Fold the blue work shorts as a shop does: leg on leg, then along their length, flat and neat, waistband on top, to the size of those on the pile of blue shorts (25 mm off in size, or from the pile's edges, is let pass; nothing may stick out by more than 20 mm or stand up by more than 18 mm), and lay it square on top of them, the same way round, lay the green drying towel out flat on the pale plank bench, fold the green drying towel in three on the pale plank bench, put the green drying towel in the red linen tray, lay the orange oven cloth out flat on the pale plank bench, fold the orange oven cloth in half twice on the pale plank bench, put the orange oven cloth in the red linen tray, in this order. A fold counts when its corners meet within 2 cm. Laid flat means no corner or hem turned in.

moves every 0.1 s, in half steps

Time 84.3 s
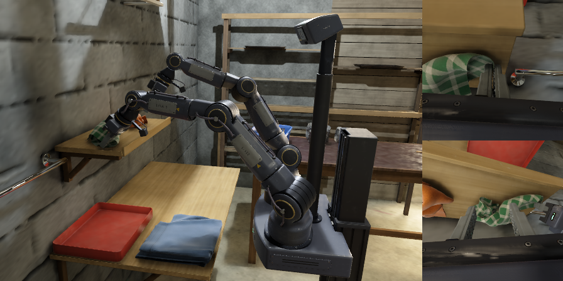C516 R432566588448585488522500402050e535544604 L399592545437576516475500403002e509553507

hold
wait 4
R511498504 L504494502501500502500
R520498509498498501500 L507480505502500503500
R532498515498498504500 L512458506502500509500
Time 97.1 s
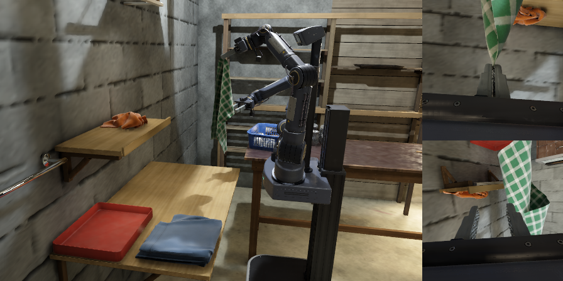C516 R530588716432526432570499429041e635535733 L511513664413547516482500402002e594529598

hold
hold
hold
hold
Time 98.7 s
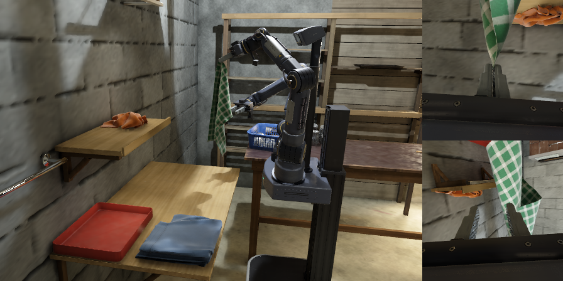C516 R530590714435522427574499433041e630534736 L509518665418547533463500407002e590532588

R500506490497492502500 L495516504500524500500
R500506490497494502500 L495516504500524500500
R500504490497494502500 L495514504500522500500
R500506490495494504500 L495514504500522500500
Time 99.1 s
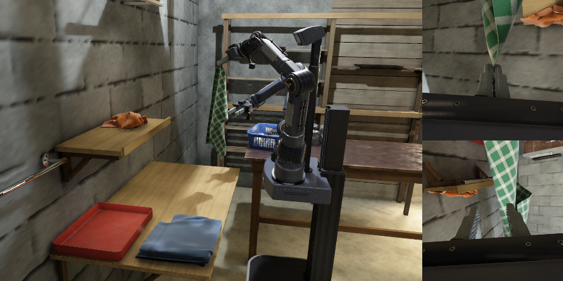C516 R530592712439519423578499438041e625533737 L508521666425547547447500415002e588534582

R499506493495494504500 L495514504500522500500
R501506492497494502500 L496516501500522500500
R500504490497492502500 L497516502500522500500
R500506490497492502500 L497516502500524500500
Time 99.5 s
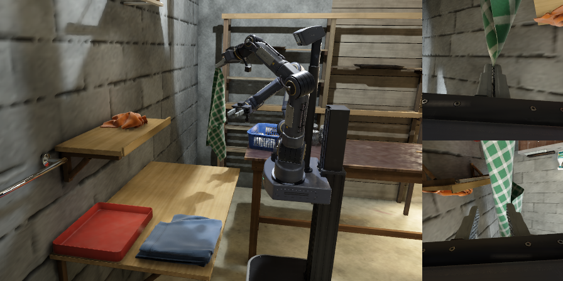C516 R529593710442516420581499441041e620533739 L506525667434547558434500425002e587535579

R500506490497494502500 L497514502500524500500
R501506492497494502500 L497514502500522500500
R503506490497492502500 L497514502501522502500
R501506492497494502500 L497516502500522500500e492504493
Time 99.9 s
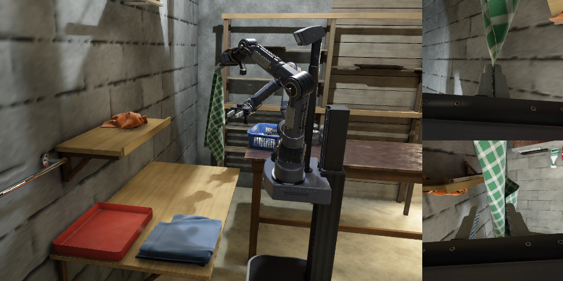C516 R529594708446513417584499445041e615533740 L505528668444547568423500436002e586536577

R500506490497494502500 L498516501500522500500e493502498
R500506490497494502500 L500516503500524500500e499498506
R501506492497492502500 L498516501500522500500
R501504492497492502500 L498514501500522500500
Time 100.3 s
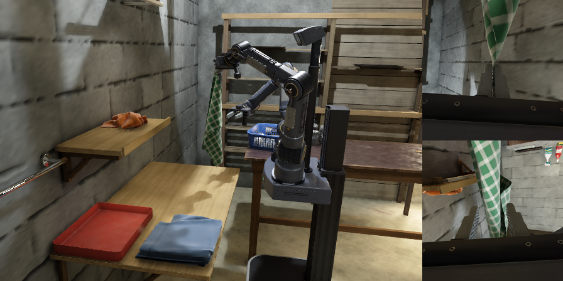C516 R529596706450510414586499450041e610533741 L504532668455547576414500449002e586536578

R501506492497494502500 L498516501500522500500
R501504492495494504500 L498516501500524500500e529472569
R501506492495494504500 L500514503500522500500
R501506492497494502500 L497514502500522500500
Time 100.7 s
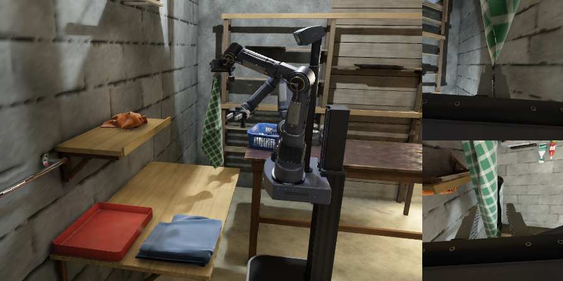C516 R528597705454507412589499454041e605534743 L503535669467547582407500463002e590531590

R501506492497494502500 L500514503500524500500
R501504492497494502500 L500512500500522500500
R501504492497494502500 L500512500502518499500
R502502493 L500508500502514499500
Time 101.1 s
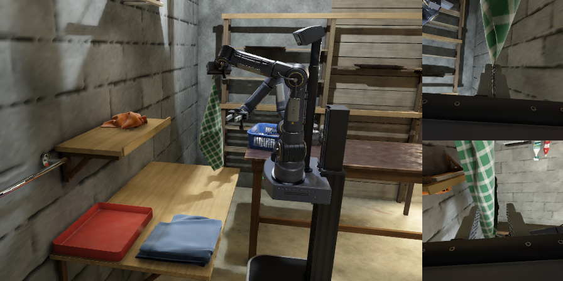C516 R528598703457504410590500457041e600535744 L502538669479547586403500476002e588529600

R503502495498498501500 L502506499500510500500
R503500498500498500500
hold
hold
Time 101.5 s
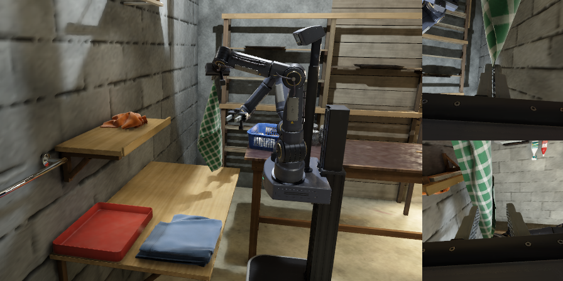C516 R528599703459504409591500459041e599535744 L502539669484547587402500482002e586529602

hold
hold
hold
L504498499
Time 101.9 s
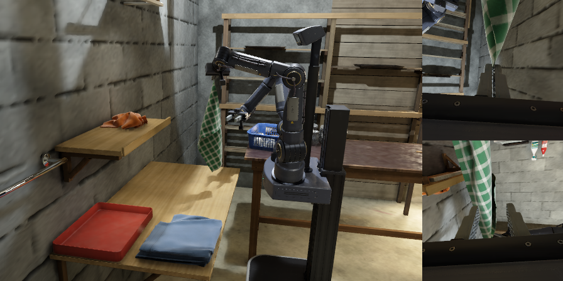C516 R528599703459504409591500459041e599535744 L502539669484547587402500481002e586529602

hold
hold
hold
hold
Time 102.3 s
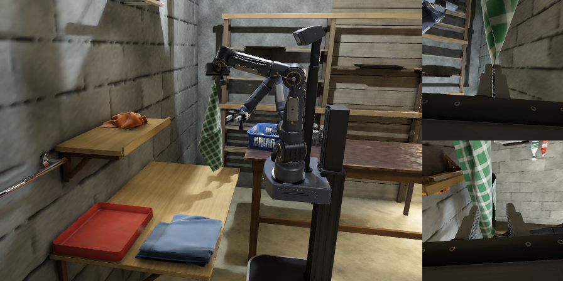C516 R528599703459504409591500459041e599535744 L502539669484547587402500481002e586529602

hold
hold
hold
hold
R502490493
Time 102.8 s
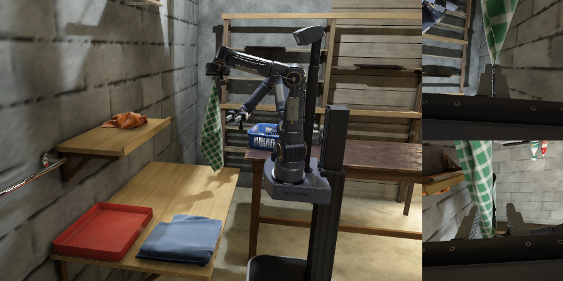C516 R528599703459504409591500459041e599535744 L502539669484547587402500481002e586529602

R501480489500500500497
R499468480
R497462474
R495454468
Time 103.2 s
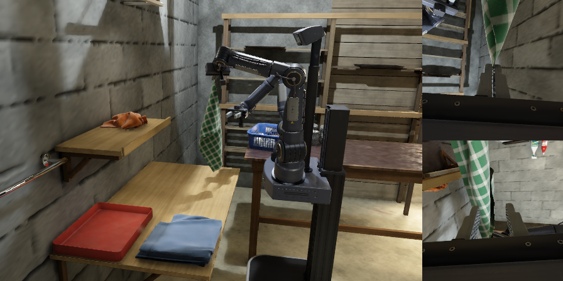C516 R527592699459504409591500459038e604534742 L502539669484547587402500481002e586529602

R494452464500500500497
R493452459
R494454457
R492458455
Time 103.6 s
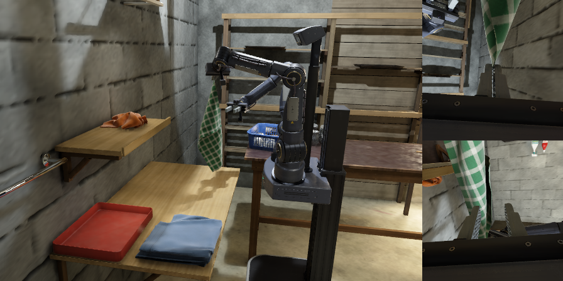C516 R525583690459504409591499459036e611533741 L502539669484547587402500481002e586529602

R491464453
R490470455
R488472453498500501497
R484474451
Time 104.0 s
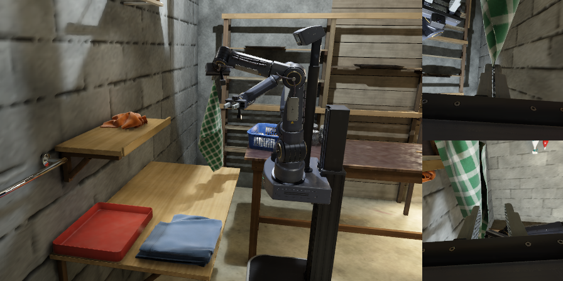C516 R523578682459504409591500459036e613533740 L502539669484547587402500481002e586529602

R483480450
R480484452
R481486457
R487490467
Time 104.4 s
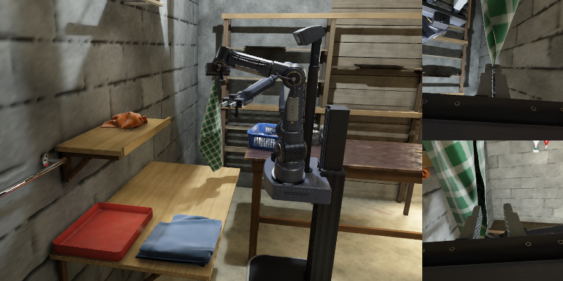C516 R518574671459503409591500459033e609533740 L502539669484547587402500481002e586529602

R493494478
R498496488
hold
hold
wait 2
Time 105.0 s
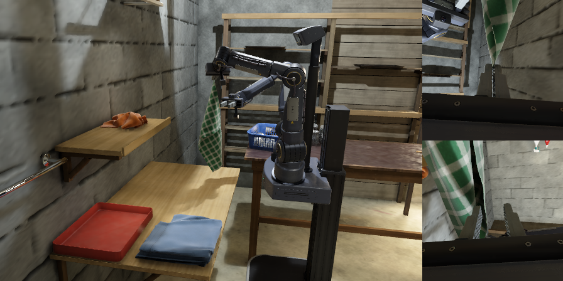C516 R517573669459503409591500459033e607533740 L502539669484547587402500481002e586529602

hold
hold
R503498500
hold
hold
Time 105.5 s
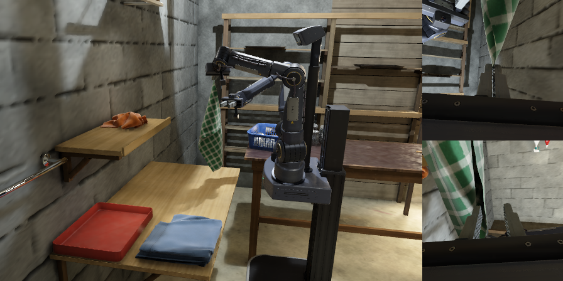C516 R517573670459503409591500459033e607533740 L502539669484547587402500481002e586529602

hold
hold
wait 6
R501498494
R497498490
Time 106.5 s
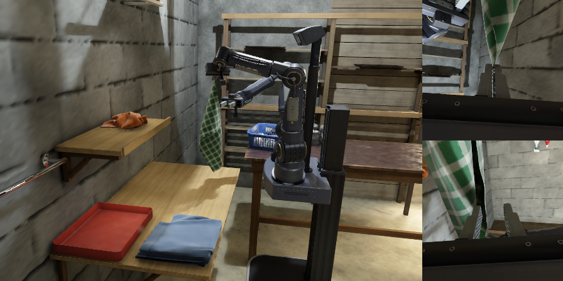C516 R517573669459503409591500459033e607533740 L502539669484547587402500481002e586529602

R493500485
R492500481
R490500475
R488500472
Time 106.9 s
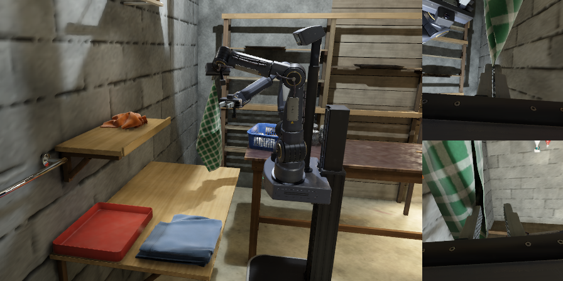C516 R515574665459503409591500459033e604533739 L502539669484547587402500481002e586529602

R486500470
R487502467
R488504466
R489506467
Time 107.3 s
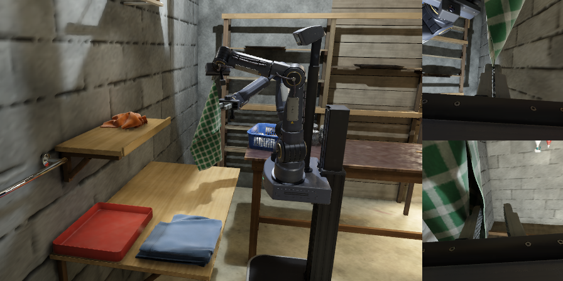C516 R511574658459503409591500459033e598533738 L502539669484547587402500481002e586529602

R492508481
R497514492
R500520500
R502528503
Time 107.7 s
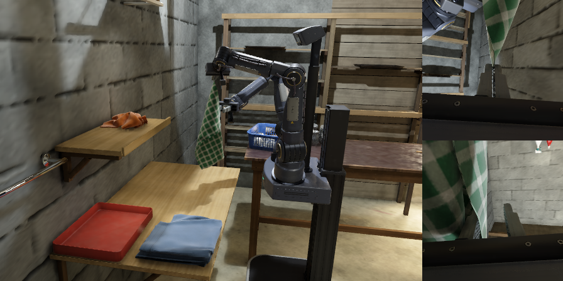C516 R510578656459503409591500459033e595533737 L502539669484547587402500481002e586529602

R502534503
R504538505
R504536505
R504536505
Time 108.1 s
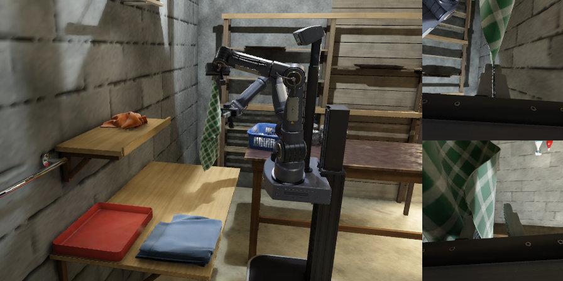C516 R510585657459503409591500459033e590534737 L502539669484547587402500481002e586529602

R504534505
R502532506
R505528506
R505524503
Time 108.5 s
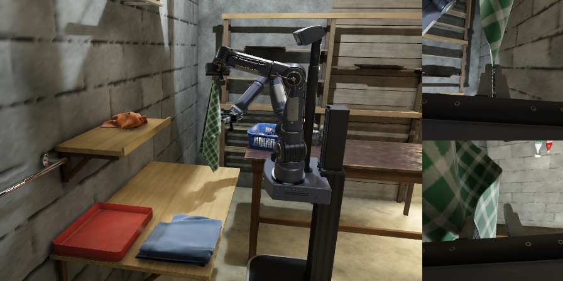C516 R511592658459503409591500459033e586535737 L502539669484547587402500481002e586529602

R505518503
R504512502
hold
hold
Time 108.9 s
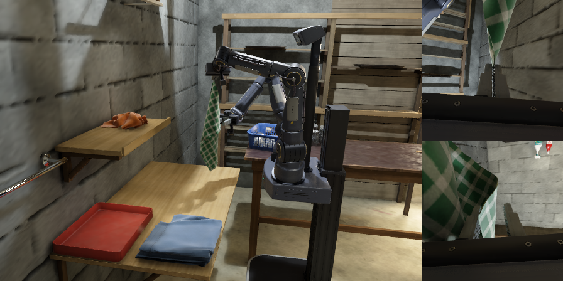C516 R511594659459503409591500459033e584536737 L502539669484547587402500481002e586529602

hold
hold
hold
hold
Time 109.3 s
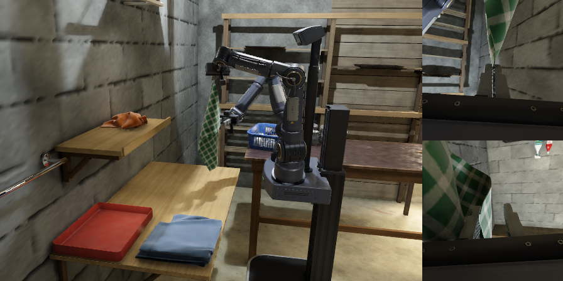C516 R511594659459503409591500459033e584536737 L502539669484547587402500481002e586529602

hold
hold
hold
hold
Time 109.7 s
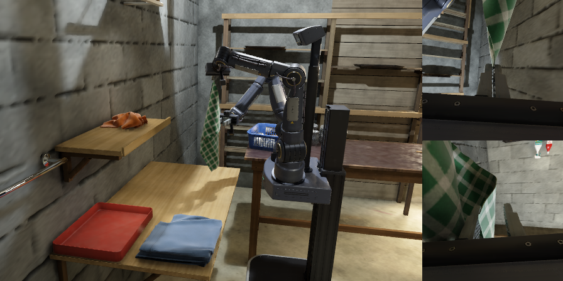C516 R511594659459503409591500459033e584536737 L502539669484547587402500481002e586529602

hold
hold
hold
hold
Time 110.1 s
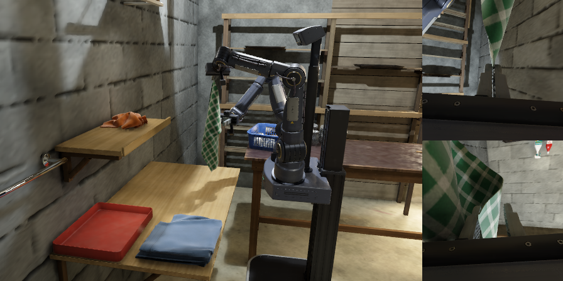C516 R511594659459503409591500459033e584536737 L502539669484547587402500481002e586529602

hold
hold
hold
hold
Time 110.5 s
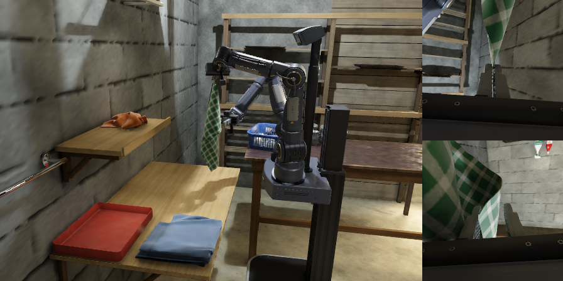C516 R511594659459503409591500459033e584536737 L502539669484547587402500481002e586529602

hold
hold
hold
hold
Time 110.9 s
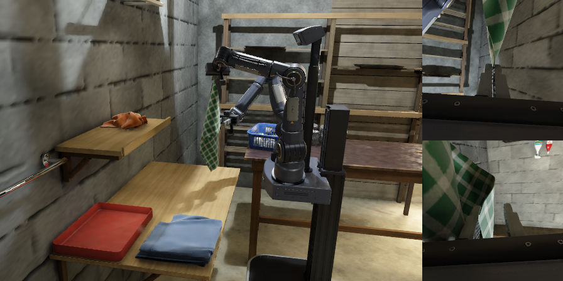C516 R511594659459503409591500459033e584536737 L502539669484547587402500481002e586529602

hold
hold
hold
hold
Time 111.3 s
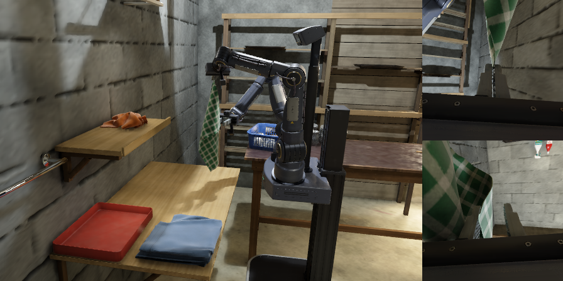C516 R511594659459503409591500459033e584536737 L502539669484547587402500481002e586529602

hold
hold
hold
hold
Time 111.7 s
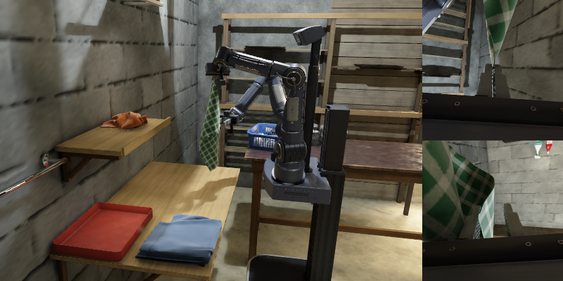C516 R511594659459503409591500459033e584536737 L502539669484547587402500481002e586529602

R500500500501500502492
R498500501501500502484
R497500502
R497498502500500500477
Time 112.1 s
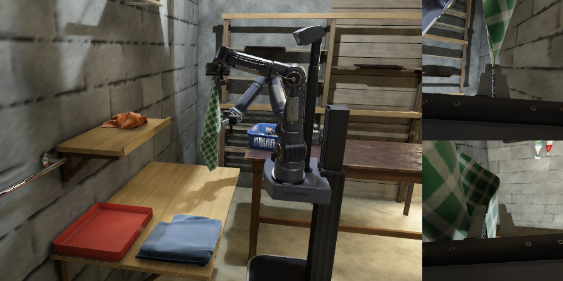C516 R510595659459503409591500459018e583536737 L502539669484547587402500481002e586529602

hold
R498498501500500500491
R498498501
R497498502
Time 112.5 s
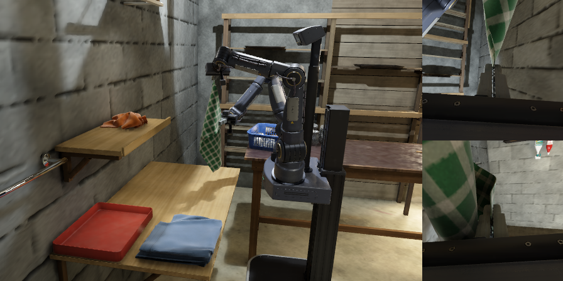C516 R510594659459503409591500459002e583536737 L502539669484547587402500481002e586529602

hold
hold
hold
hold
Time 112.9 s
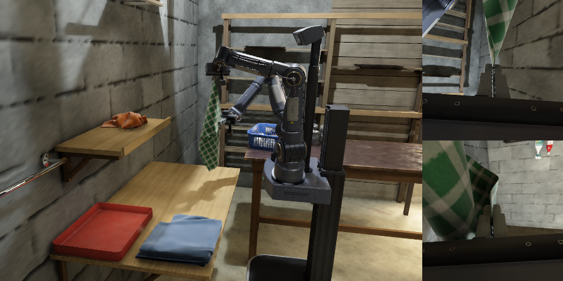C516 R509594660459503409591500459002e583536737 L502539669484547587402500481002e586529602

hold
R503500500
hold
hold
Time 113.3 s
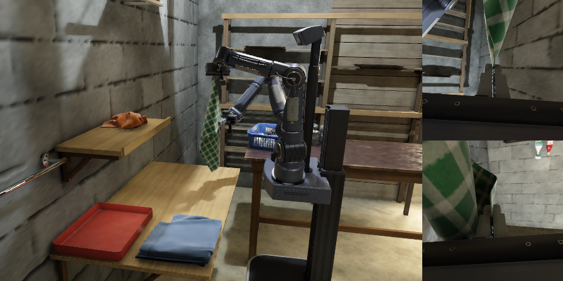C516 R509594660459503409591500459002e583536737 L502539669484547587402500481002e586529602

hold
Le497502487
Le494504477
Le492506473
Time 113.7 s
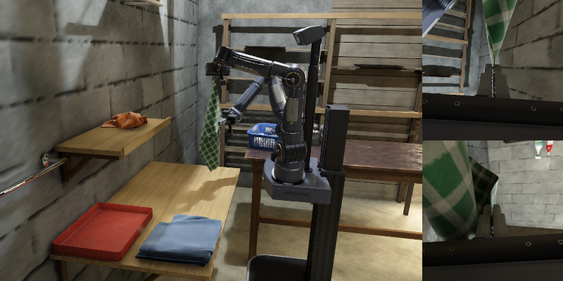C516 R509595660459503409591500459002e583536737 L502539669484547587402500481002e586529599

hold
Le494506479
hold
Le493506478
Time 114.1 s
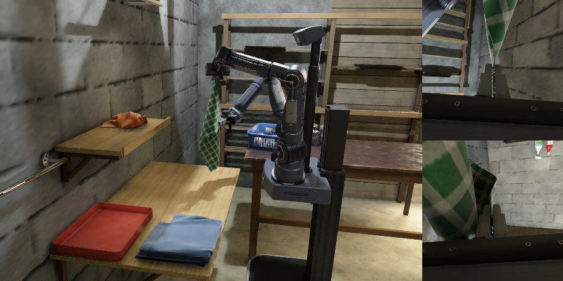C516 R509595660459503409591500459002e583536737 L502539669484547587402500481002e584530595

hold
R505498503502502499500 L502498499500496500500
R509498508 L503498500500494497500
R514496517504504499500 L504500502499488496500
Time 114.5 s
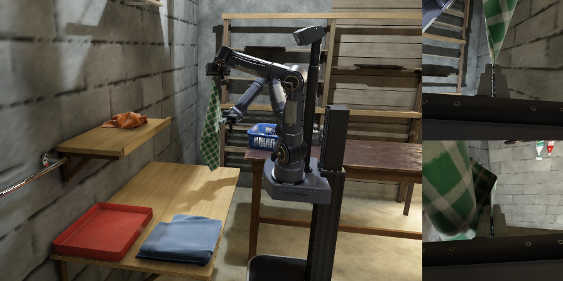C516 R510594661458505409591500458002e584536737 L502539669482547586402502478002e584531593

R516496523507506499500 L500500503497482492500
R520494528509508498500 L501500504495478491500
R522494531510508497500 L500500503497474490500
R520492535510508497500 L500502503497472490500
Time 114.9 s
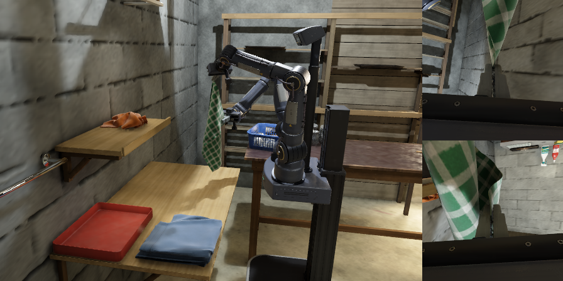C516 R513594666454510412589501454002e593534739 L502539670473551582407506465002e586531590

R520492535510510497500 L500502503496470488500
R519494533510510497500 L498502504496470488500
R519494533510510497500 L500502503496472488500
R516494533512508498500 L500504503495472491500
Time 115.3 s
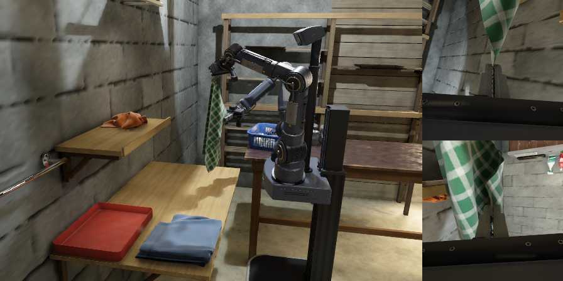C516 R517592674448518417585503447002e605533740 L501540670460557572418513445002e587532589

R515492534512508498500 L500504503494472489500
R515492534510510497500 L501504504496472488500
R513494536510510497500 L500506503496472488500
R512494534510510497500 L502506503497472490500
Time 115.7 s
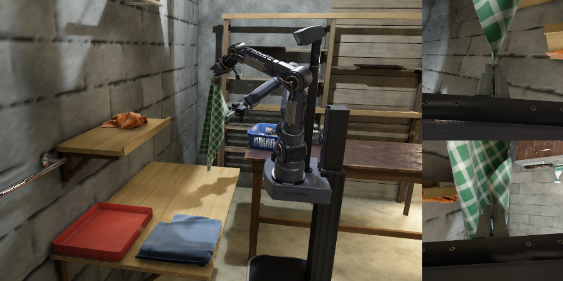C516 R519591680443524421582506443002e616533740 L500541671453562563430517431002e587531590

R509492534510508497500 L502506503497470490500
R509492534513508497500 L501504504498470488500
R506494533516506500500 L501504504501472489500
R505494532518506501500 L501506504504474489500
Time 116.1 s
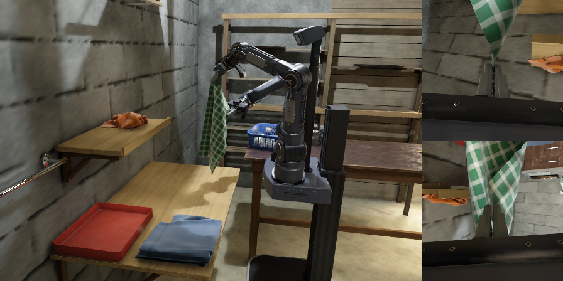C516 R521590688439533428579511439002e625534740 L500543672445567551449522417002e587530593

R503494533518506501500 L501506504507474489500
R503492533520504499500 L499506506508474488500e496498511
R503494533521504501500 L498506507510472490500
R502494532521504501500 L498510507510472490500
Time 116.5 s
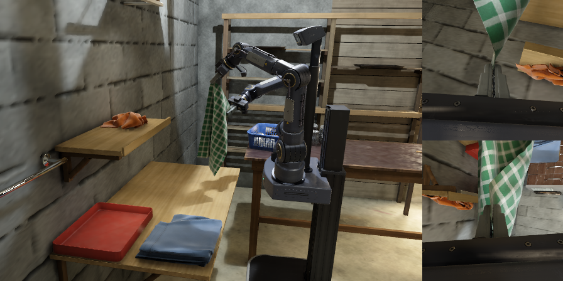C516 R521589695437543435577520439002e630535739 L500544674442568544468530410002e587530596

R501494533520504502500 L499510508510474490500
R499492534520504502500 L498510507510474490500
R499494534521504501500 L498510507510474490500
R499494534521504501500 L496512508510472490500
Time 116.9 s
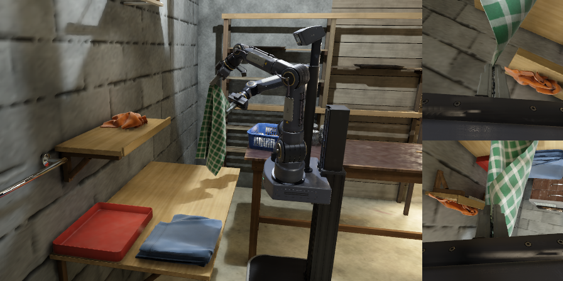C516 R521588702435551444575529440002e634536738 L499547676439570538488538409002e587529600

R498492532521504501500 L496512508508472488500
R498492532521504501500 L496514508508472488500
R497492535521504501500 L496512508510472490500
R498492532520504502500 L498514507510474490500
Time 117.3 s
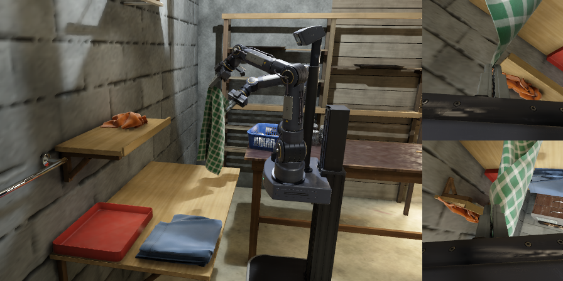C516 R520586709434557452573537443002e635536736 L498549677438572531506543410002e587528606

R496490534521504504500 L499514508510472490500
R495490532521504501500 L499514508510472490500
R496490534521504501500 L497514510510474490500
R496488534521504501500 L497514510511474491500
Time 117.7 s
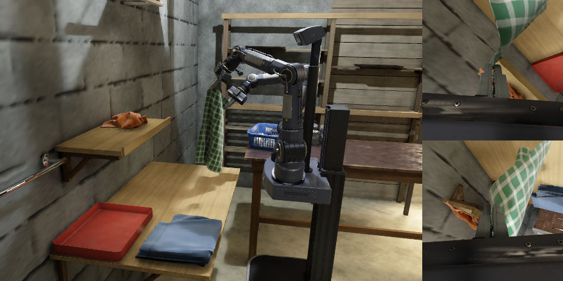C516 R519585716432563463571546447002e636536735 L497553679439575524527548417002e587528612

R495488532522502503500 L497514510512474493500
R492488532522502503500 L499512511515474496500
R491486533523500500500 L497514510517474499500
R489484534523500500500 L497514510517476499500
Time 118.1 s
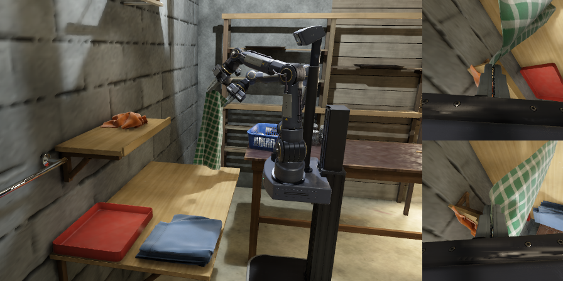C516 R517582724431568475570555455002e636535734 L496556682437575520545556430002e587528616

R488484533524500501500 L497516510519476498500
R486484534524500501500 L497516512519476498500
R483482534524500501500 L499516511517474499500
R482480535524500501500 L499518511517474499500
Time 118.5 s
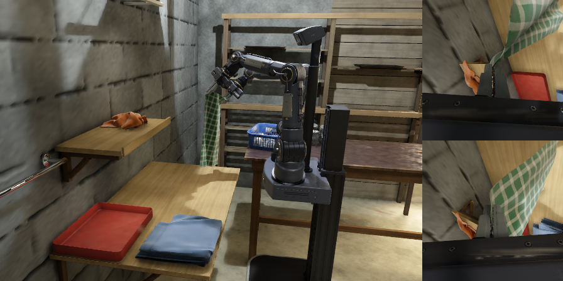C516 R513579731431571486570562465002e633534734 L495560685435574517557563447002e589528620

R481482533524500501500 L499518511518476501500
R479482535524500501500 L496518511518476501500
R478478533524502501500 L499520511517476499500
R477478536524502501500 L498520514519474498500
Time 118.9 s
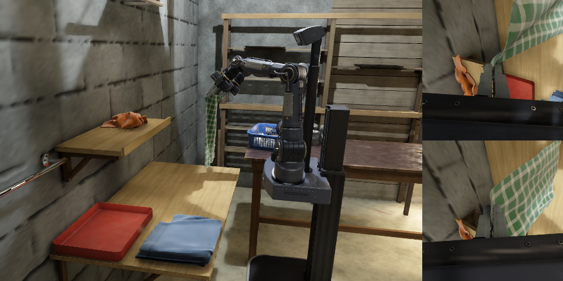C516 R509575738430572497570567475002e628533735 L494563687432572515564568463002e590529624

R478478533523500500500 L499518511519476498500
R478480530523500500500 L499518511517476499500
R480480526520500502500 L499516508514480499500
R483484521517500502500 L501514507510484500500
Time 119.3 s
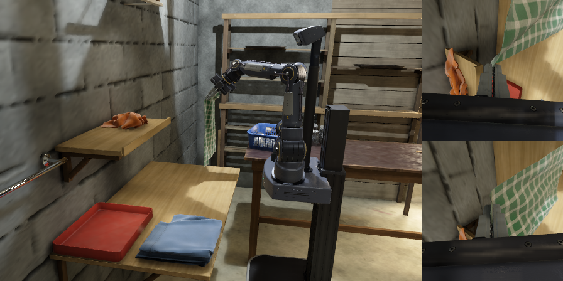C516 R504572745430571508570570485002e623533737 L494567690431571512569570482002e592530630

R491488515511500501500 L501508504507488499500
R495492507 L501504502506494501500
L502500499
hold
